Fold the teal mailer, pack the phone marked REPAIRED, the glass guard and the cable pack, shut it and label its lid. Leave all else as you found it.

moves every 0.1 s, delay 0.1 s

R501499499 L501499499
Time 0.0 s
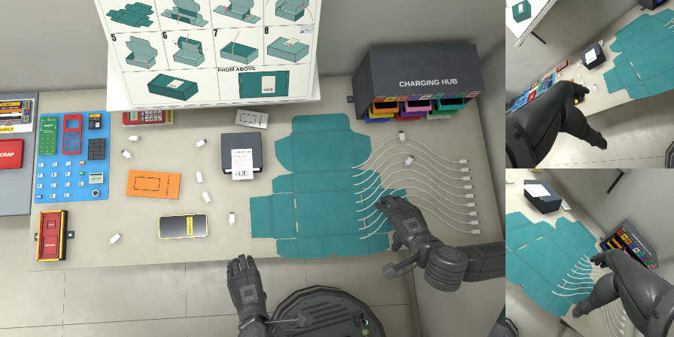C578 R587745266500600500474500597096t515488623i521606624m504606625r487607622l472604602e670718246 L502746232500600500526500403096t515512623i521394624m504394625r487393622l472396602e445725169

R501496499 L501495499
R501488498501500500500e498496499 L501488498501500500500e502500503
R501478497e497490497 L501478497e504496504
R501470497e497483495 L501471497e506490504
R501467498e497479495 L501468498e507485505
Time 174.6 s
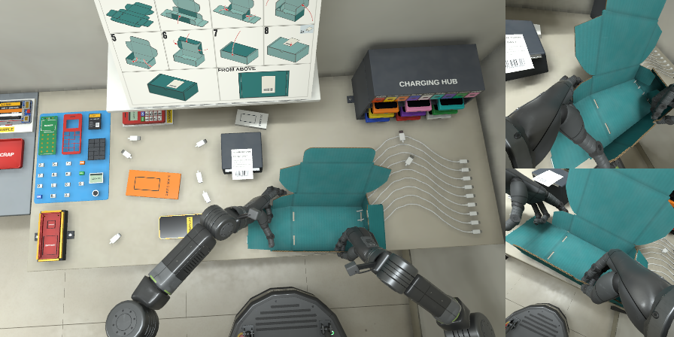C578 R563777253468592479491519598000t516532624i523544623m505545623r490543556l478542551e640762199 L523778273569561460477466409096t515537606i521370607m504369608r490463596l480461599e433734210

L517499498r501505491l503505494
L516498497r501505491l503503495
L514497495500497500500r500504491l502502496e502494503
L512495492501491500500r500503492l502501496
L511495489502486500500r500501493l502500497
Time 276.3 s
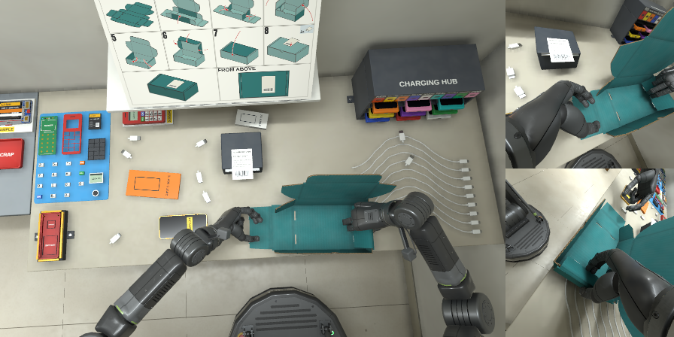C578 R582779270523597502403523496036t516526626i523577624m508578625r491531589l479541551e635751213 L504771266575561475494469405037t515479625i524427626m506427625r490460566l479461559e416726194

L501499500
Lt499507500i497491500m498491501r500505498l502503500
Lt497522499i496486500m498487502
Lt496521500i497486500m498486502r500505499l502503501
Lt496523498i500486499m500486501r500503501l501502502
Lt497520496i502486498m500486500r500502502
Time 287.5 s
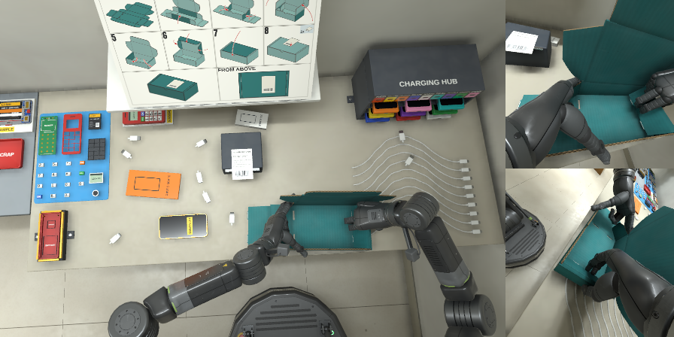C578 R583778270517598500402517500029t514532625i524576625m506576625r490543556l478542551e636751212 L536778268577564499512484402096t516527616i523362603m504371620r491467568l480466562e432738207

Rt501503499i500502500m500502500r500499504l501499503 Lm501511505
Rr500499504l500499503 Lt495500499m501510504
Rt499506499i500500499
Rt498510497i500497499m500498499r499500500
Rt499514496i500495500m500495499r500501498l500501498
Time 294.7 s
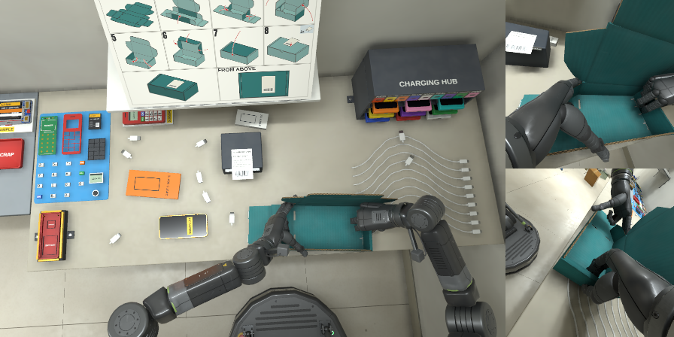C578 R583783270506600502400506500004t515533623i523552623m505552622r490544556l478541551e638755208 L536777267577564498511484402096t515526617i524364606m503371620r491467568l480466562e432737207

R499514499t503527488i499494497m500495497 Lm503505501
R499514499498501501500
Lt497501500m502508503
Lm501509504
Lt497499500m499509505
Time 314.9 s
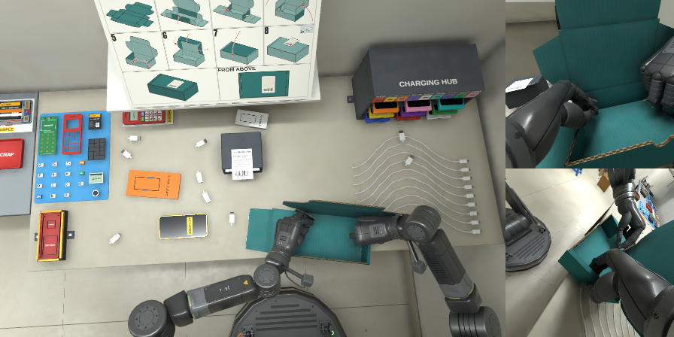C578 R583783261509600502401510489004t518535623i523555623m506552621r490544555l478541551e641756205 L542781270557576530500537407000t514453622i523451625m506450625r490457556l478458551e440749206

L484482487485500501500t502488495i498508497m499508495
L483475491483500501500t502485493i497509496m498510494e483461507
L482473493484500500500t503482491i497511495m498511493e483459505
L475472493489500500500t503479489i496512494m498513492
L469475492494500500500t504477488i496513494m499514492
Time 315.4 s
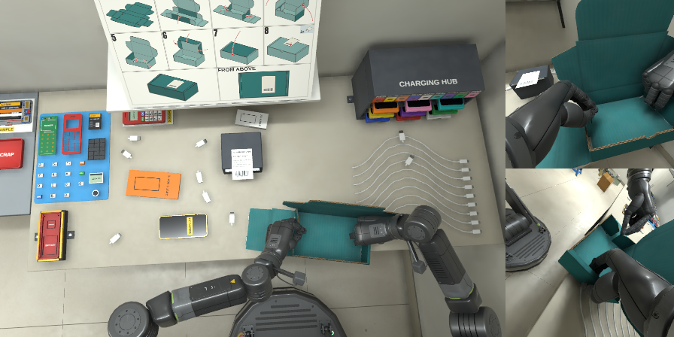C578 R583783261509600502401510489004t518535623i523555623m506552621r490544555l478541551e641755205 L534772264557581512500515401000t515452622i524451625m505450625r490457556l478458551e432735208

L476483493t504476487i495512494m499514492
L488492497499501500500t502484492i497508497m498510495r500499498l500499498
Lt501492495i498504498m498506497
Lt501501499i500501500m500501500r500499498
Lt501507501i500498501m503497501r500499500
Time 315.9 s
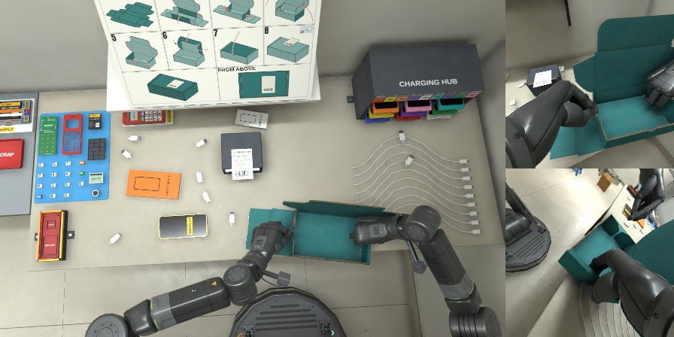C578 R583783261509600502401510489004t518535623i523555623m506552621r490544555l478541551e641755205 L526766261557582507499509400000t514449621i525453625m502453624r490457555l478457550e424727204

L495499504500502503500t500506501r500501502l501501502
L484500510501505509500t499505501m500498501r500502504l501502503
L474502516502508515500r500502504l501502504
L470507517503511519500i500499500r500501503
L471513513503513521500t499504501i501499500r500500502l501501502
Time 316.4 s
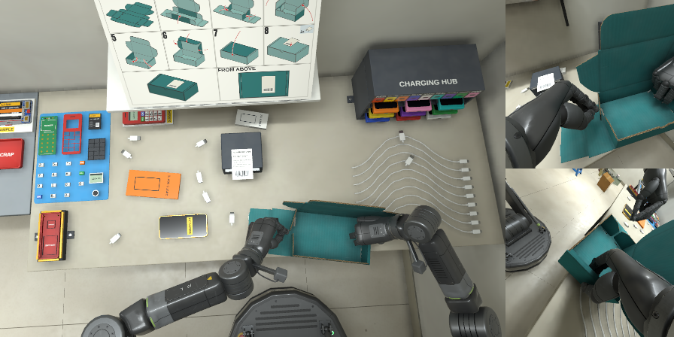C578 R583783261509600502401510489004t518535623i523555623m506552621r490544555l478541551e641755205 L519766265546588505491510401000t515453620i525450626m505452624r490458558l478459553e423721204

L475521508503513521500t499505501e500485503
L479528503502510517500m500497502r500500501e501495502
L483532499501506510500t498505501e499505498
L487530497e497511495
L493525498e498511496
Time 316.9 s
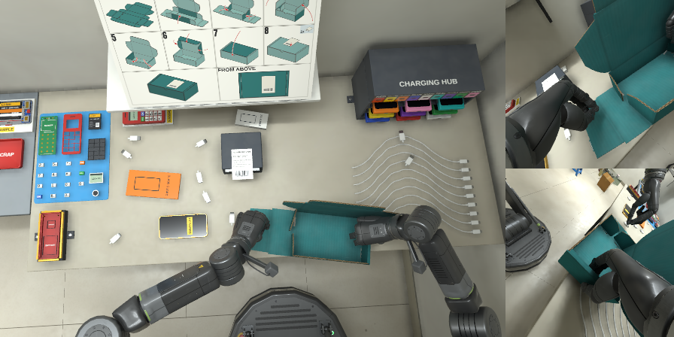C578 R583783261509600502401510489004t518535623i523555623m506552621r490544555l478541551e641755205 L508777267523597502473509404000t516454620i526449626m505451625r490458560l479460554e422718204

R501508498 L498519500501500501500
R501505498 L501515500i499501500
R501504498 L501511498500499500500t499496499i498503499m500502498r500500501l500500501
L500507495499498500500t501484494i496509497m499507496r500500501
L499506489499497500500t500491497i498506498m499504499r500499497l500499498
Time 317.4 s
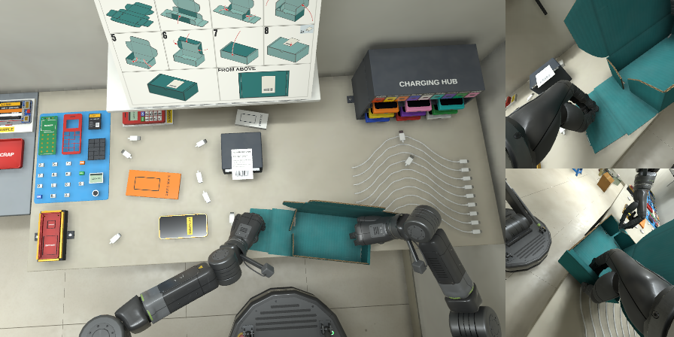C578 R583783261510600502401510489004t518535623i523555623m506552621r490544555l478541551e641755205 L506785267522598503472510404000t515457621i526450626m505451625r490459560l479460554e422722203

L499506484499495500500t499501501i499501500m500500501r500499497
L499505480499494500500t499505501i499500500
L500506477499493500500
L501506476499492500500r500501501l500500501
L501506476498492499500t500501501m501501501r500501502
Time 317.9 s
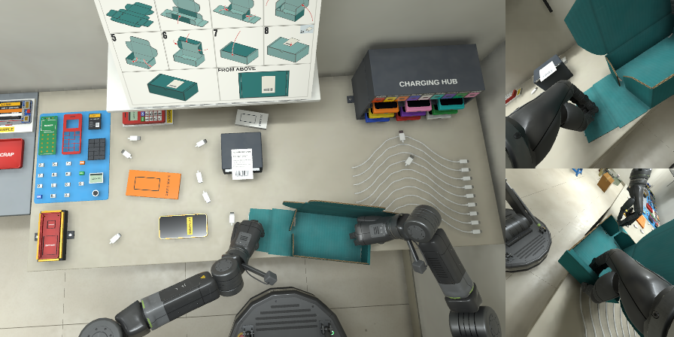C578 R583783261510600502401510488004t518535623i523555623m506552621r490544555l478541551e641755205 L506785261521598506481510402000t514456621i524451625m504449625r490458558l478459553e420726200

L501506476498492499500l500501502
L502506478498493500500
R501506499 L503506482498494500500e501505500
R501508499
R501509500 Lm500501500l501500500
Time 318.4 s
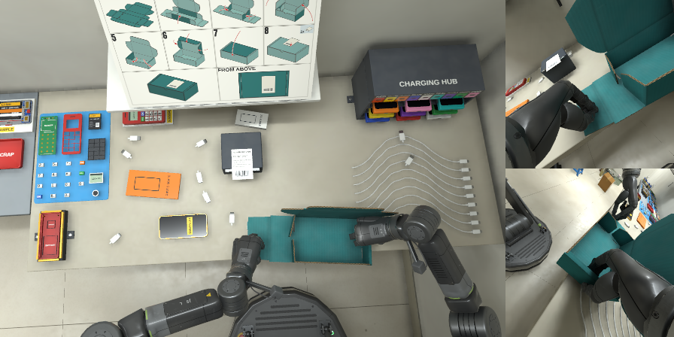C578 R583783260510599502401510488004t518535623i523554623m506552621r490544555l478541551e641755205 L506785253520598508491510401000t514456621i524450626m505449625r490459560l478460555e420728198

hold
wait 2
L500499505499501500500
L498492514499502500500
L496486525500503500500
L497483532501503501500i499501499
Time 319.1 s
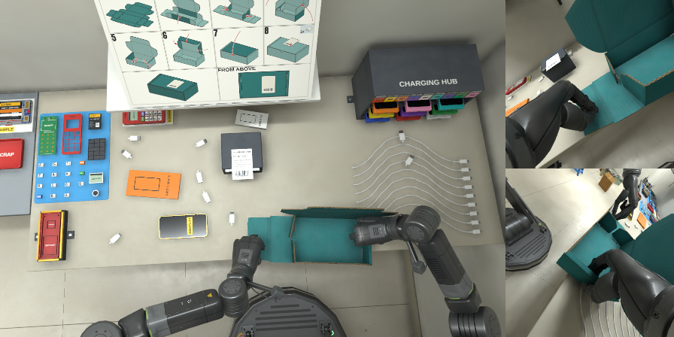C578 R583783260510599502401510488004t518535623i523554623m506552621r490544555l478541551e641755205 L506785254520598507491510401000t514456622i524450626m505449626r490459560l479460555e420727199

L498487537502503501500
L500492540502503501500e510490514
L500499540502503501500
L501504538
L501509534501502501500
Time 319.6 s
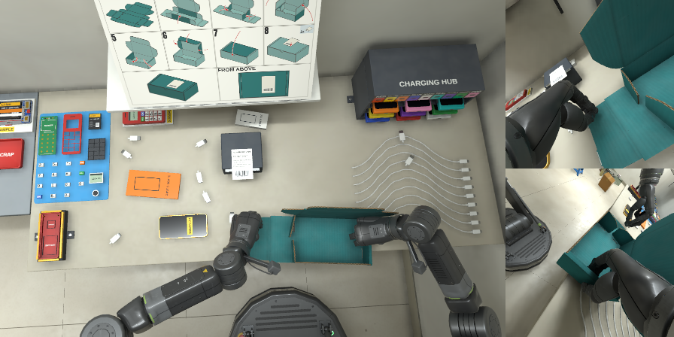C578 R583783260510599502401510488004t518535623i523554623m506552621r490544555l478541551e641755205 L505780271519598509485512402000t513457622i523452625m505450626r490459560l479460555e424722204

L501511529i501499500
L500513517
L500513506
R501507499 L500509496t500500499m500501499
R501505499 L500504491500499500500
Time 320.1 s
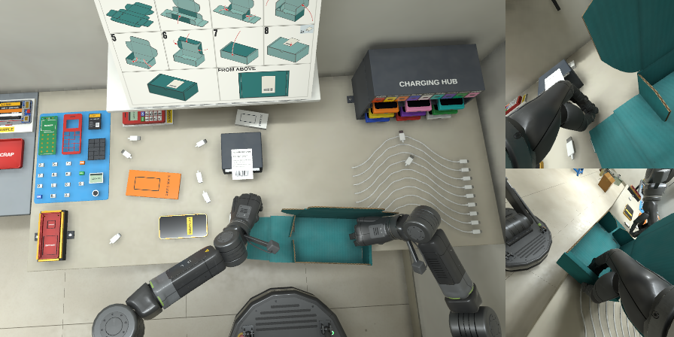C578 R583783260510599502401510488004t518535623i523554623m506552621r490544555l478541551e641755205 L505785282519598509484512402000t513457622i524453625m505450626r490459560l479460555e429724209

R501504499 L499501488500498500500t499500500
L498500487500496500500
L498500486500495500500e495500495
L498499485500495500500
L498499485500495500500
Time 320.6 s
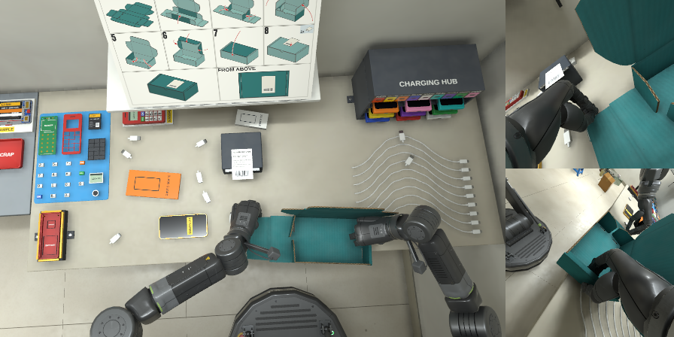C578 R583783260510599502401510488004t518535623i523554623m506552621r490544555l478541551e641755205 L504786277518598510488512402000t513458622i524453625m505450625r490459560l479460555e427726206

L498500486500496500500t501496499i500501500m500506499r500500501l500500501
L499501488500496500500t501494499i500502500m500507498
R501505500 L499501489500496500500t502493498i499502499m501508497
R501507500 Lt502492498i498503499
R500509500 L500500497t502491498i498503499m500508497
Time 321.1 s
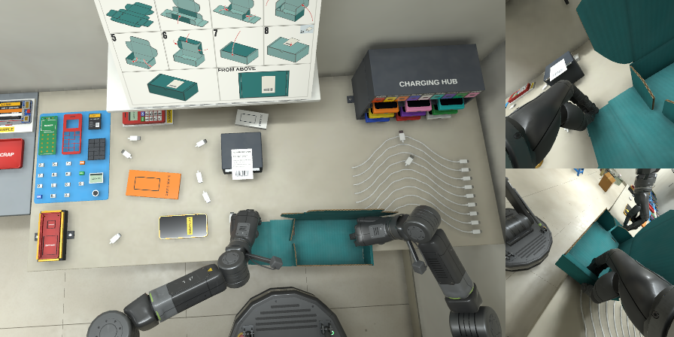C578 R583783260510599502401511488004t517534623i523554623m506552621r490544555l478541551e641755205 L504785271518598512495513401000t513457622i524453625m505450626r490459561l478460555e425727204

R500510500i498493497 L500494502t502490497i499504498m499508496
L501486505499501500500t502493498i499503499m499507496r500499498l500499498
Ri498493497 L500476501t501500500i500501500m501504498r500500497
L501471494i500499500m501500498r500500498
L501479492t501500500r499500500l501500500
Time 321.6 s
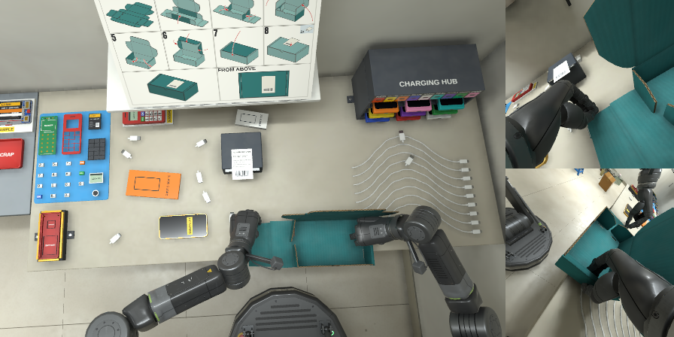C578 R583783260510599502401510488004t517534623i522554623m506552621r490544555l478541551e641755205 L504780270518598511495512401000t514456623i524451625m505450626r490458559l478459554e424724204

Lt501500499m500501498r500500501l501501501
L500499500
Lm500502499r500500501
hold
hold
R499506499 L494501487505504499500i502495502e487500485
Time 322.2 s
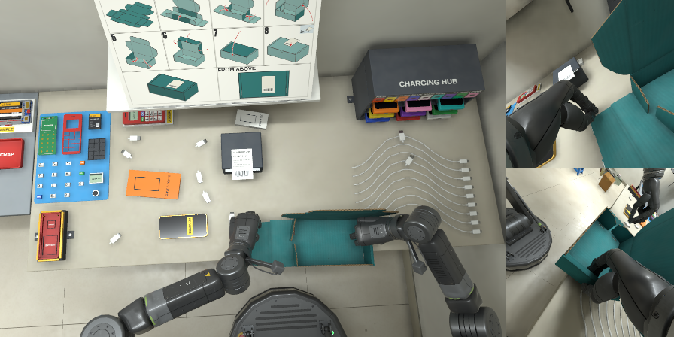C578 R583783260510599502401510488004t517534623i522554623m506552621r490544555l478541551e641755205 L504776269518598511495512401000t514457622i524453625m506449625r490458560l479460554e423723204

R499504499 L488502473511509497500t500508502i502490503m500492502r500501502l500500501e474503467
R499503498499500500500 L482503459516513496500t500525503i504472504m500477503r500502503l500500502
R499503496499499500500 L481502455518515495500t500533502i502464501m500465502r500501505
R500504495499498501500 L481502452519515495500t500530500i501472499m500475499r500500504l500500502
R500504494499497501500 L482503451519515495500t500517499i498484497m500484497r500500502l500500502
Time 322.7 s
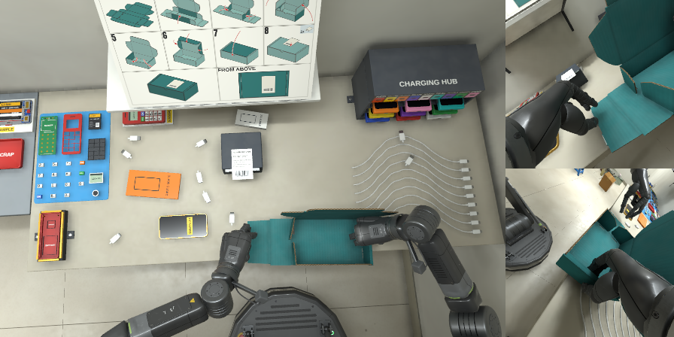C578 R583783260511599502401511487004t517535623i522554623m506552621r490544555l478541551e641755205 L498776254526592528480533408044t514482625i527424629m506423628r490460564l478460556e409725181

R501504495 L485503456516514496500i497493497r500500501
R501504495500498500500t501524489i499490496 L488502464513512497500t500502500r500500501l500500502
R502504496 L490502471511510497500t501500500
R502504497499499500500 L491503473511509497500
L491506475511508498500i500501500l501501501
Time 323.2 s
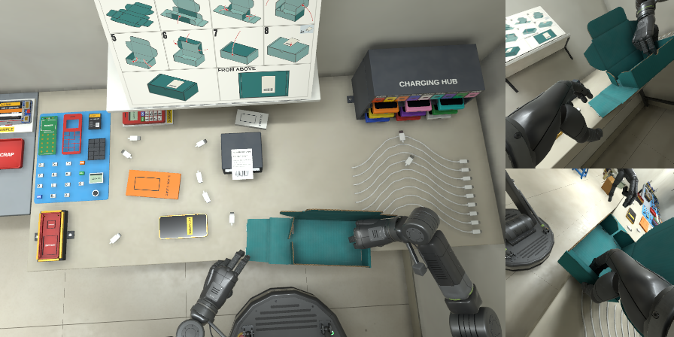C578 R582783259510599503402510484004t518535623i523555623m506553622r490544555l478541551e641755204 L492777238537583542467554423066t514494624i524413625m506413625r490460566l478460559e403723161

L493508477510508498500
L494510479510508498500
L494510479510509497500
R502506499 L494519480511510497500
R502508499 L493531480514512497500
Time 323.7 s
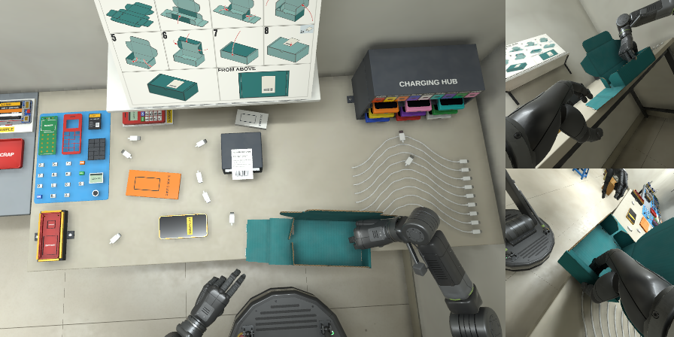C578 R582783259510599502402510484004t518535623i523555623m506553622r490544555l478541551e641755204 L488781227546574550460567438065t515493624i524414625m506413625r490460566l479461560e402720152

R501510499 L496542483514512497500
R500510500 L503546490510510497500
R499510500 L511544501505506498500
L518533514
L520522520
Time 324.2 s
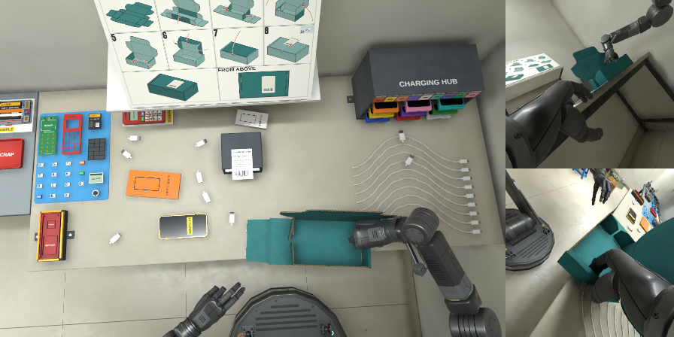C578 R582783259510599503402510484004t518535623i523554623m506552621r490544554l478541551e641755204 L488799221557562554455579457065t515493624i524414625m506413625r490460566l479461560e405733156

L514510516
hold
hold
hold
hold
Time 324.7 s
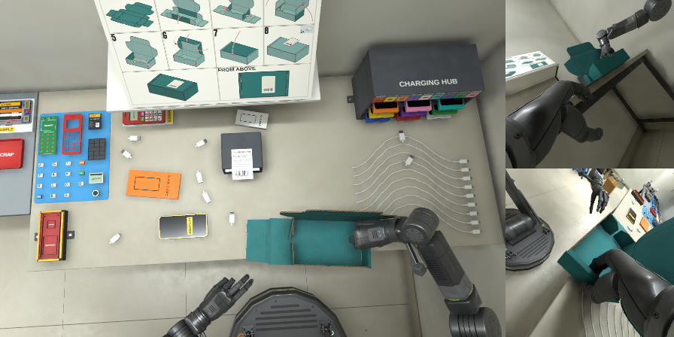C578 R582783259510599503402510484004t518534623i523554623m506552621r490544554l478541551e641756204 L493804226557562554455579458065t515493624i524414625m506413625r490460566l479461560e408741160

hold
R501509499499499502500
R501508499499499504500
R502508499499500505500
R502508499499500505500
R502508499499500504500
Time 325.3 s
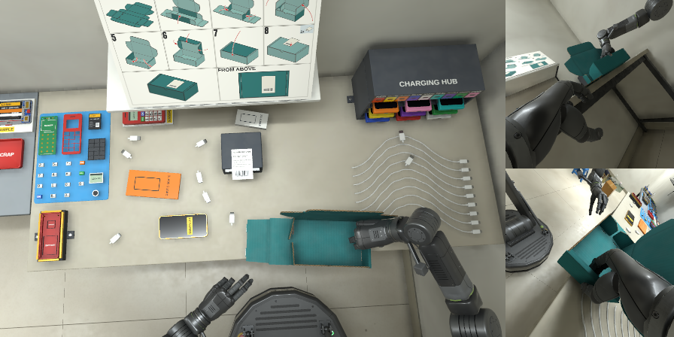C578 R582783259507600503402507483003t518534623i523554623m506551621r490544555l478541551e641756204 L493804226557562554455579458065t515493624i524414625m506413625r490460566l479461560e408741160

hold
hold
R500507500499500499500t500522491i499493497m500497499
R499507500499500497500t500517494i499496499m500499500
R499505501498500496500t499514495i499497499m500501500
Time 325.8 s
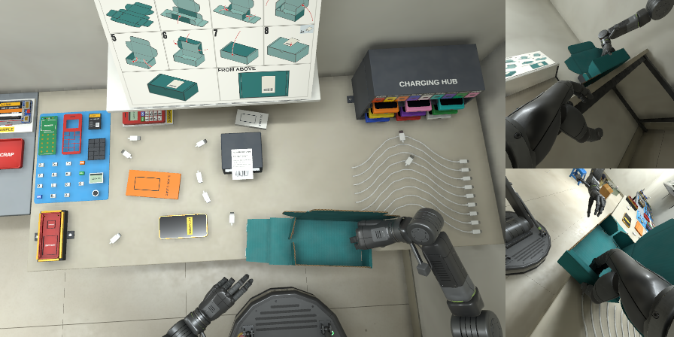C578 R583783259504600503402504483004t518534623i523554623m506552621r490544555l478541551e642756203 L493804226557562554455579458065t515493624i524414625m506413625r490460566l479461560e408741160

R499504500498500496500t499511497i500498500m500502501
R499503500t498509498i500499500m500502501
R500502500t498507498m500502501
Rm500502501
Rt499506498i500499499m500502501
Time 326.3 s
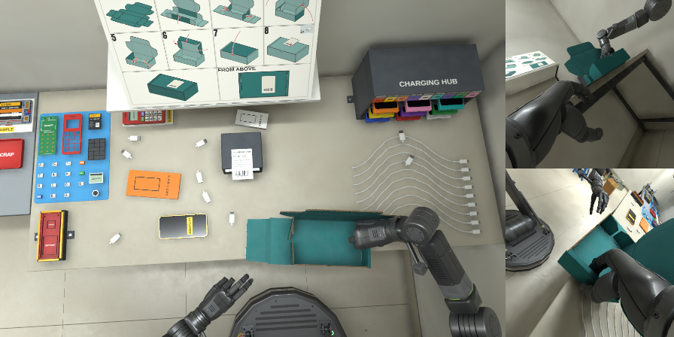C578 R582783259509600502402509483006t518534623i523556624m506554622r490544555l478541551e641755204 L493804226557562554455579458065t515493624i524414625m506413625r490460566l479461560e408741160

Rt499505499m500502501
hold
Rt499507499i500497500m500499500
hold
Rt499507498
Rt499503499i500499499
Rt500500499i500500499m500501500
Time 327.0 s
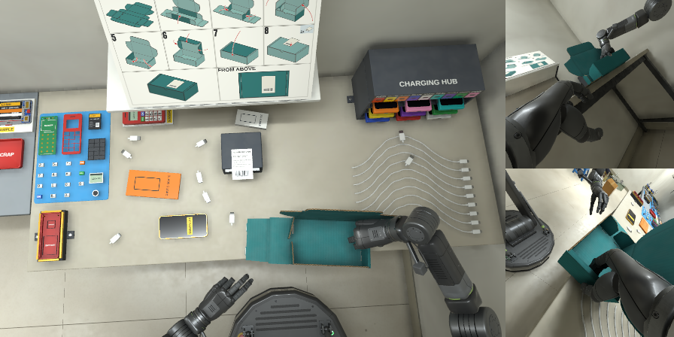C578 R582783259509600502402509483007t518534624i523556624m506555623r490544555l478541551e641755204 L493804226557562554455579458065t515493624i524414625m506413625r490460566l479461560e408741160

Rt500499500i500501500m500502501
Rt500498500i500502500m500503500
R501501500i500502500m500503500
Rt500499500i500502500
hold
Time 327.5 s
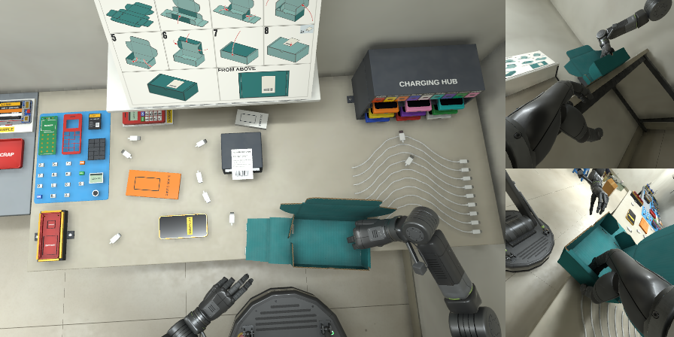C578 R582783259509600502402509483012t518531624i523559624m506558623r490544555l478541551e641756204 L493804226557562554455579458065t515493624i524414625m506413625r490460566l479461560e408741160

Rm500501500
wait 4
R500499500t499494500i500506500m500507501r500500502l500499501
R499497500t498491501i500511501m500511502r500497505
R499495500500503501500i500511501m500511501r500497506l501498505
R500494499500506501500m500507501r500498507l501499504
R501494498500508501500t499498500r500500504
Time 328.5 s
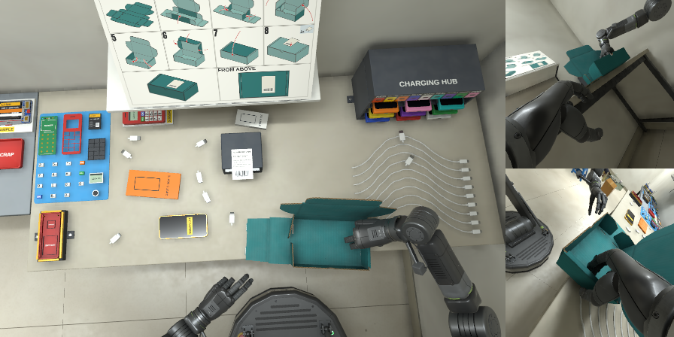C578 R581782259508600501401508485032t516523625i523570625m506570625r490541560l478540554e641755205 L493805226557562554455579458065t515493624i524414625m506413625r490460566l479461560e408741160

R501494498500508501500r500501503l500500502
R500494499500508501500i500501500r500500502
R500495499500508501500r500500502l500500502
R500496499
Rr500499501l501500502
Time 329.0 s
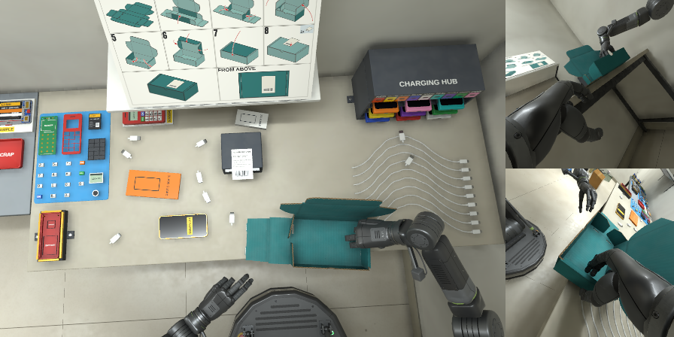C578 R581780258507600500400507498035t516522624i523572625m506572625r490541565l478539558e642756203 L493805226557562554455579458065t515493624i524414625m506413625r490460566l479461560e408741160

Rr500499501
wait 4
R501500500
hold
hold
R502489498500502502500t500494500i500506500m500506500
R502478497500504504500t500489500i500511500m500511500
R502467498t500484500i500516500m500516500
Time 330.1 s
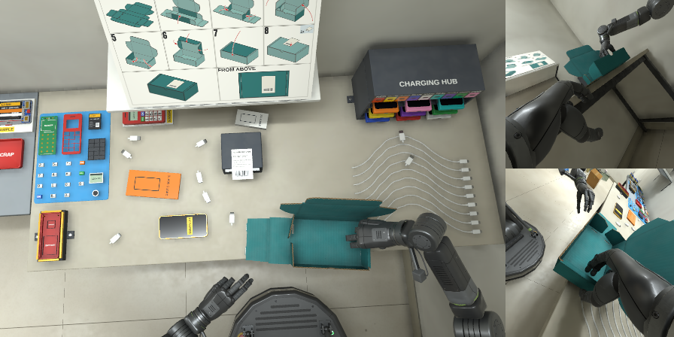C578 R582778258505600500400505500040t515519624i523575625m506575625r490540566l479539559e643756202 L493805226557562554455579458065t515493624i524414625m506413625r490460566l479461560e408741160

R498464499500502502500t500483500i500516500m500516500
R487471500500503501500
R474483500500505501500i500506500m500506500
R464497501
R463505502500502500500
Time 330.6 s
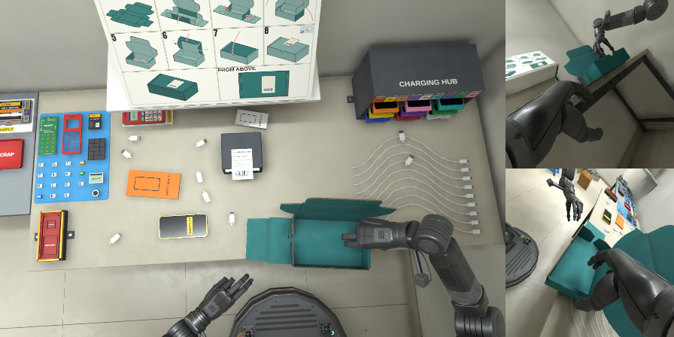C578 R576765257502600500400502506077t515500625i524593625m506593625r490540566l479539559e642752206 L493805226557562554455579458065t515493624i524414625m506413625r490460566l479461560e408741160

R473517502
R487524501
R496529500 L501499500
R499529500
R498529501
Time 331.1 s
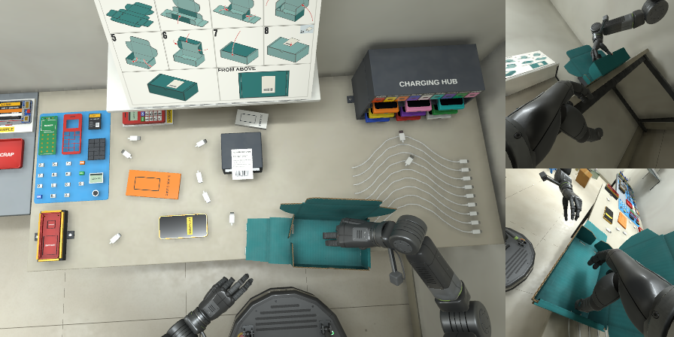C578 R566775258503600500400503507078t515500624i524593625m506593625r490540566l479539559e636757208 L493805226557562554455579458065t515493624i524414625m506413625r490460566l479461560e408741160

R498528501
R498523500
R500517499
R501513499
R501512499
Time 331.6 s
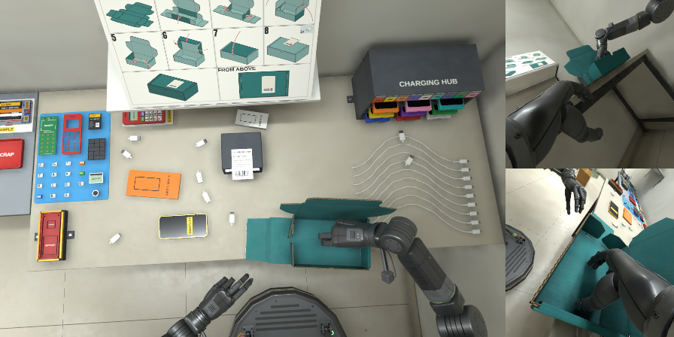C578 R565786258502600500400502507078t515500624i524593625m506593625r490540566l479539559e635761204 L493804226557562554455579458065t515493624i524414625m506413625r490460566l479461560e408741160

R502512500
hold
Rm500502501
hold
Rt499501500
Rm500503502
R502511500499499497500
R502511500499497497500
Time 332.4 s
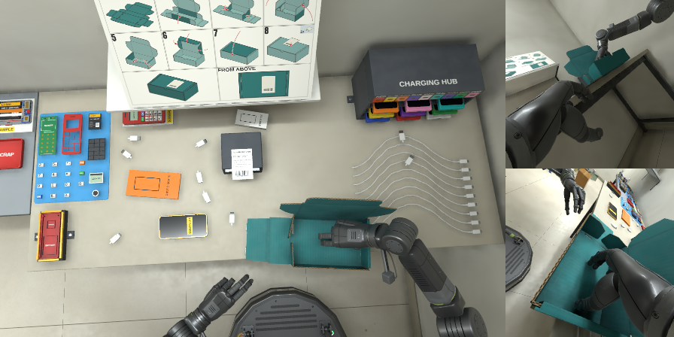C578 R565786258500600501400500507078t516500624i524593625m506592625r490540566l479539559e635762203 L493804226557562554455579458065t515493624i524414625m506413625r490460566l479461560e408741160

R503511500498495497500m500504502
R503511499498495497500
R503511499498494497500t497501500
R503511499499494497500
R503511499499495497500t496501499i501499500
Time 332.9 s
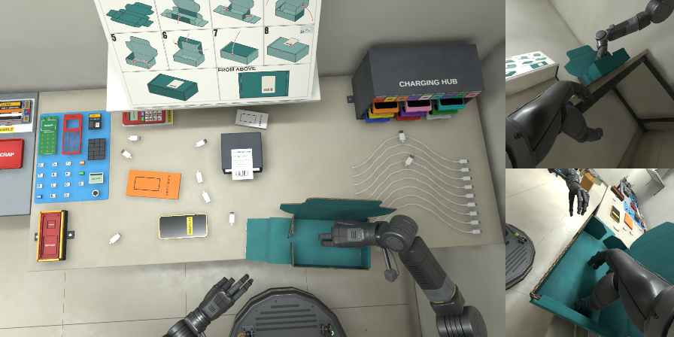C578 R565786259500600501400500501078t517500624i523594625m505593625r490540566l479539559e635761204 L493804226557562554455579458065t515493624i524414625m506413625r490460566l479461560e408741160

R503512498498496497500m502504502
R502514498t496501500m502504503
R502515498
Rt497500501m503504503
hold
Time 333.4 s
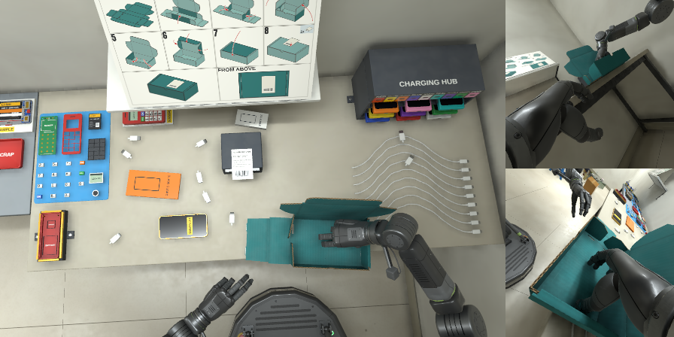C578 R566786259499600502400499497078t515500624i524593625m505593625r490540566l479539559e635761205 L493804226557562554455579458065t515493624i524414625m506413625r490460566l479461560e408741160

hold
Ri499500500m504505502
R502514497498499497500
R501508497498503497500
R499501496498506497500t496500499
R495497494498505497500t499499499i500499500m501502501
R489494491498502497500t502504501i500497501m499497500r500500499
